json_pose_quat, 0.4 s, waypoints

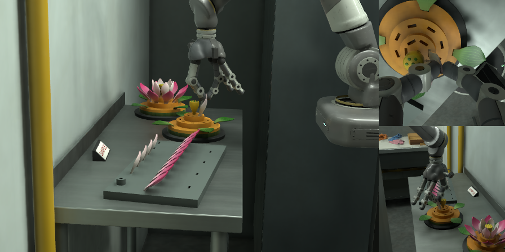R 487 -217 133, -3 -2 -100, -88 -48 3, 0, tips 0 -14 176, 30 109 169, 0 10 178, -30 111 168. Base. Camera 497 1747 527, 2 -97 -25, -100 -3 2
{"arm": {"position": [0.487, -0.217, 0.133], "rotation": [0.015, 0.861, -0.509, -0.006], "gripper": 0.000, "thumb": [0.000, -0.014, 0.176], "index": [0.030, 0.109, 0.169], "middle": [0.000, 0.010, 0.178], "ring": [-0.030, 0.111, 0.168]}, "base": [0.000, 0.000, 0.000]}

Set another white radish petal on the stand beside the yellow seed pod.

{"arm": {"position": [0.487, -0.217, 0.127], "thumb": [0.000, -0.011, 0.174], "middle": [0.000, 0.005, 0.176], "ring": [-0.030, 0.114, 0.165]}, "base": [0.000, 0.000, -0.001]}
